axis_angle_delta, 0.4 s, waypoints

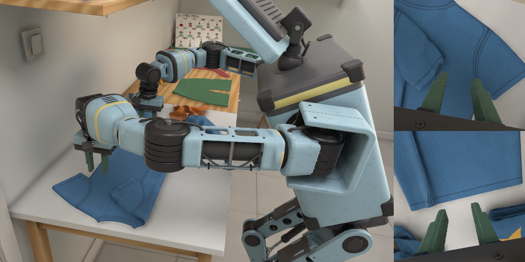R 582 -162 108, -1 0 -100, 100 -1 -1, 35. L 648 152 103, -1 0 -100, 100 0 -1, 35. Base. Camera 276 875 691, 9 -87 -49, -98 -15 9

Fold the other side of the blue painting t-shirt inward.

right position: 0.0 0.0 0.0
left position: 0.0 0.0 0.0
base: 1.5 0.0 0.0
